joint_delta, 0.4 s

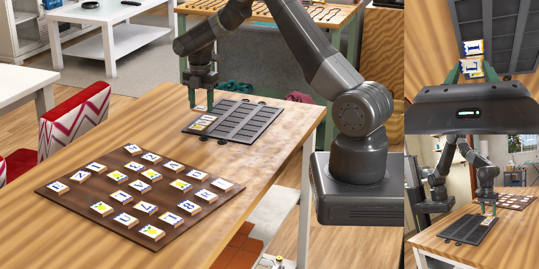R joints 37 55 67 0 58 -103, 498 -416 66, 0 1 -100, -91 42 0, 55. Torso joints 456. Camera 353 1395 834, 7 -90 -43, -100 -7 -2

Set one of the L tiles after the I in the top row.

R560540452508518415487
